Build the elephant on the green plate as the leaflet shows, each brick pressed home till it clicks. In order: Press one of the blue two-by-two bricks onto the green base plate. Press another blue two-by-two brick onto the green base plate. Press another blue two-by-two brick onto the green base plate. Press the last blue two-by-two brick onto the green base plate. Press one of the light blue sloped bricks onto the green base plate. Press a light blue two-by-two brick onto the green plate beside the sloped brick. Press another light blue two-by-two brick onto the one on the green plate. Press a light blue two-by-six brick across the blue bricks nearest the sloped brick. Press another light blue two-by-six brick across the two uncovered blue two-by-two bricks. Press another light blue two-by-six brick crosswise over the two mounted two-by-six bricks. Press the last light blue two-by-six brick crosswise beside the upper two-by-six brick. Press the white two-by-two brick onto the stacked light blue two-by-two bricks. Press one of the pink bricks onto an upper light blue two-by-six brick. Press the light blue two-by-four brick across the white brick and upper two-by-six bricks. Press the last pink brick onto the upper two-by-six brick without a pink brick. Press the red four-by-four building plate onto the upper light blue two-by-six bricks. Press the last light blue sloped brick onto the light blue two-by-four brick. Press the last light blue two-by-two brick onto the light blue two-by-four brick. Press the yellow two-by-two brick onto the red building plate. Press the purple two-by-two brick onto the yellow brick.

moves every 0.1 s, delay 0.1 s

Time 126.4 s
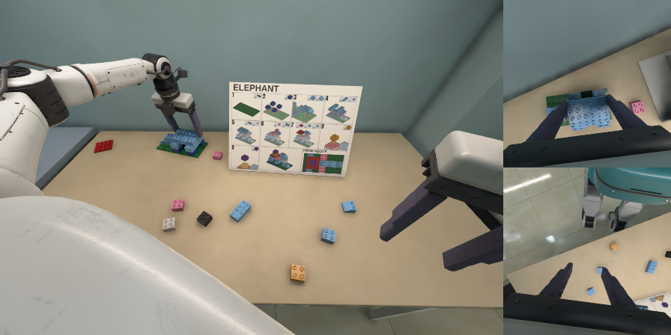C547 R562571278500600501413499549070e619517231 L436612406505598518596500472094e407536325 E530547

hold
hold
L500509499499500500500
L500499500
L500497500
L501497499
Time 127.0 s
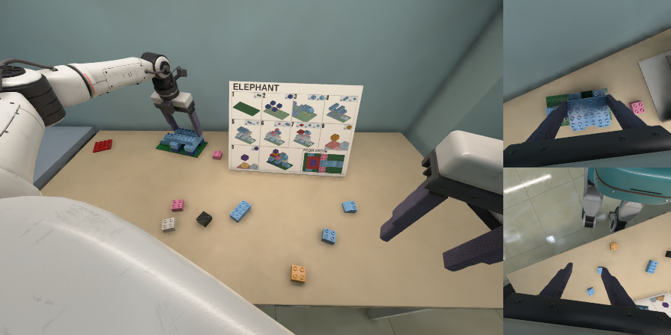C547 R562571277500600500413500549070e619517230 L436611405505598518596500473094e406536323 E530547

L501499499
L500502500
hold
L500502500
L500502499
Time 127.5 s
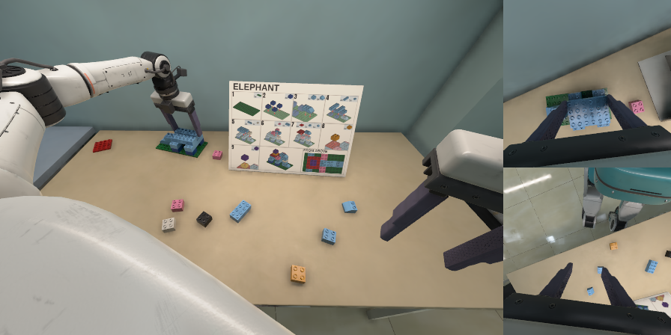C547 R562571277500600500413500549070e619517230 L436611404505598517596500473094e406536323 E530547

L500503499
L500507500
L500512500
L500518500
L500522500
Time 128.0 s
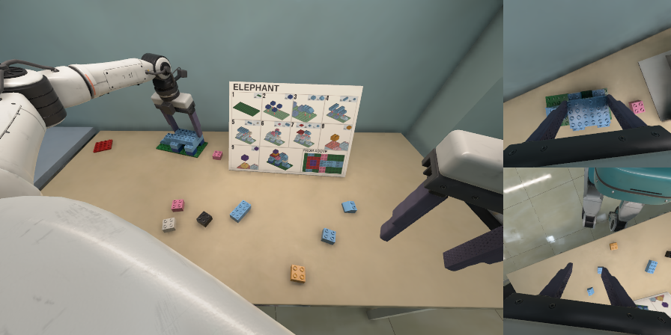C547 R562571277500600500413500549070e619517231 L436612405505598518596500472094e406536324 E530547

L500520499
L499520499499500500500
hold
hold
L500510500499500500500
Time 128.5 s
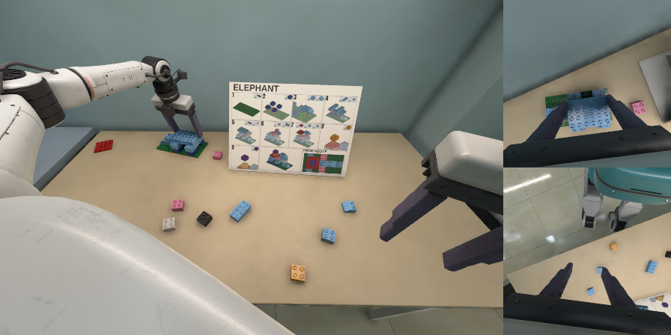C547 R562571278500600501413499549070e619517231 L436613405506598520596500472094e405537324 E530547

L500502500499500500511
L500500500500500500500
hold
hold
hold
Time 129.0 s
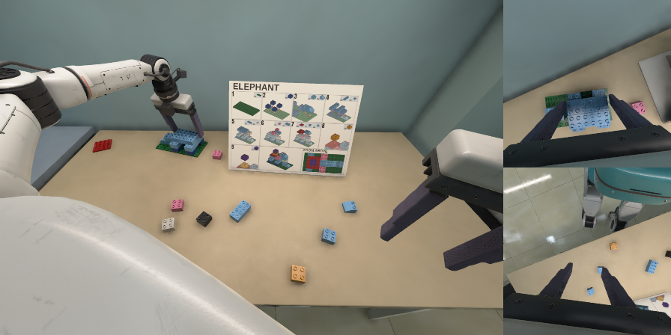C547 R562570277500600500413500549070e619516230 L436612404506598520596500472105e404536322 E530547

hold
hold
L500492500
L500486499
L500485492500499500500
L501488482499498500500
